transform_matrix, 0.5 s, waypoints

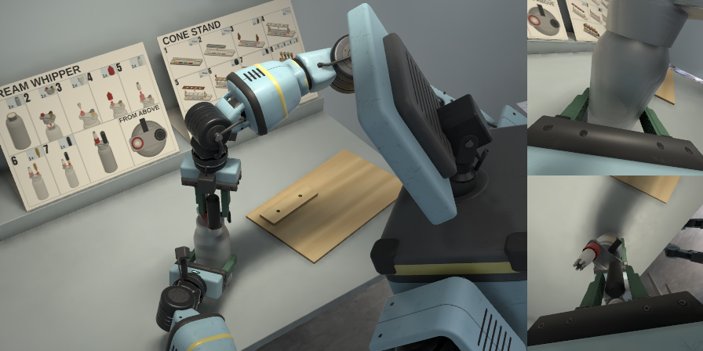R 562 -28 236, 1 1 -100, -98 -21 -1, 38. L 583 -51 67, 7 -97 -24, -100 -8 0, 76. Base. Camera 24 937 1227, 31 -71 -64, -92 -39 -2
right matrix: 0.208 -0.978 0.007 0.562 -0.978 -0.208 0.008 -0.028 -0.006 -0.009 -1.000 0.236; gripper: 0.038
left matrix: 0.022 -0.997 0.072 0.583 -0.236 -0.075 -0.969 -0.051 0.972 0.004 -0.236 0.067; gripper: 0.076
base: 0.000 0.000 0.000

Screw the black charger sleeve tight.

right matrix: 0.986 -0.165 0.002 0.563 -0.165 -0.986 0.010 -0.027 0.001 -0.011 -1.000 0.236
left matrix: 0.023 -0.997 0.071 0.582 -0.236 -0.074 -0.969 -0.051 0.972 0.006 -0.237 0.067; gripper: 0.067
